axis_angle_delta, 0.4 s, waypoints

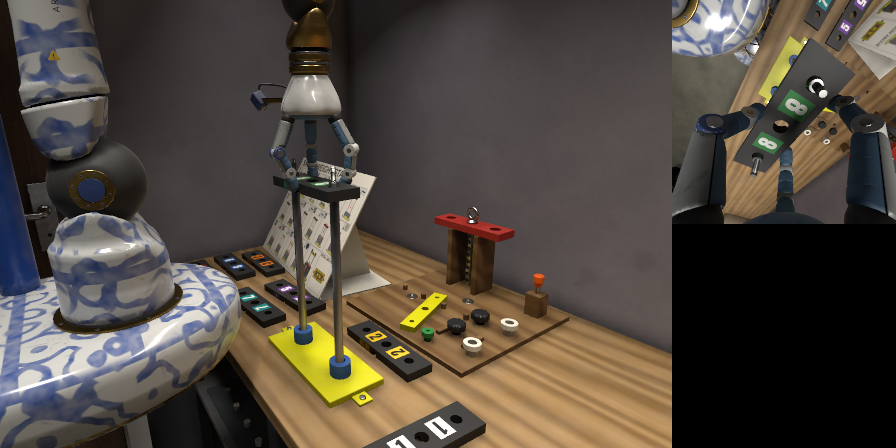R 340 -51 316, -2 1 -100, 100 4 -2, 77, tips 0 -32 148, 49 32 150, -41 27 147. Base. Camera 21 -615 431, 52 81 -28, 84 -54 -3

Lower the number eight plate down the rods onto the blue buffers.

position: 0.0 0.0 -15.7; rotation: -0.98 -0.20 0.05 0.1; gripper: 6.2; thumb: 0.1 3.3 -1.5; index: -0.6 -2.6 -0.2; middle: 0.1 -2.5 -0.3
